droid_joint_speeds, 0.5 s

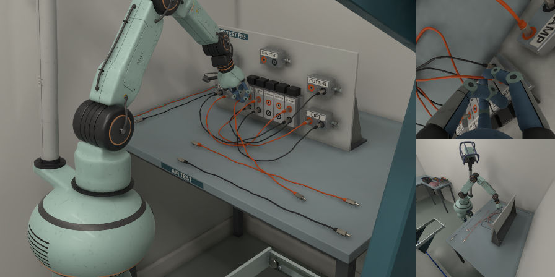R joints -13 24 99 -18 23 26, 584 114 106, 44 1 -90, 90 2 44, 13, tips 0 28 100, 7 -1 141, -8 -1 142. Torso joints 249. Base. Camera -644 -1115 778, 59 68 -43, 74 -67 -4

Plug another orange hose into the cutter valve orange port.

[0.01, 0.08, -0.15, 0.05, 0.05, -0.06, 0.98, 0.000, 0.000, -0.002, 0.004, 0.002, 0.004, -0.005, 0.002, 0.003, 0.000, -0.001, 0.000, 0.001]
